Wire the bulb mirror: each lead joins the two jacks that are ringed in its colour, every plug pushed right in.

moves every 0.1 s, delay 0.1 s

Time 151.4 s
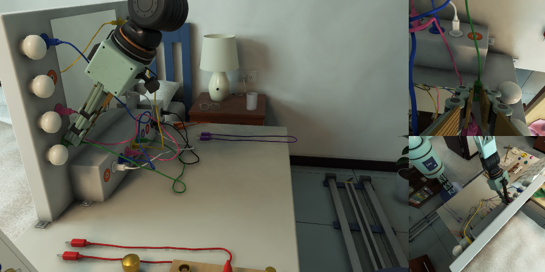C524 R427574426439578511482500402012e532403423

R493499501
R491499502
R491499502
R489499502
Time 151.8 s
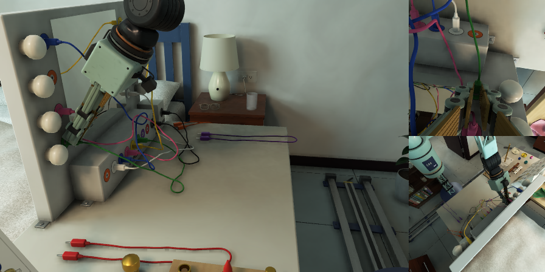C524 R425574427439579511482500402012e532403423

R489500502
R491499502
hold
hold
R495499501
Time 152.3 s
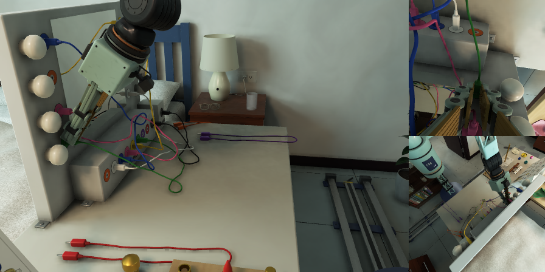C524 R424574427440579511482501402012e531404423

R499499500501500502510
R500499500501500502509
hold
hold
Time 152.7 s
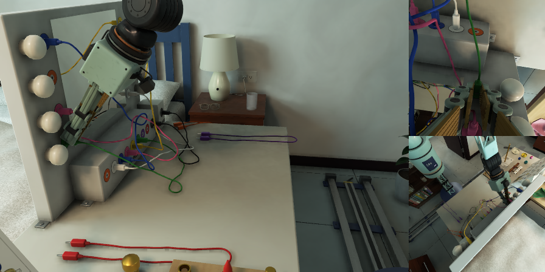C524 R424574427438578512482501402021e531404423

R500500500
R505497499
R513493498
R523487496
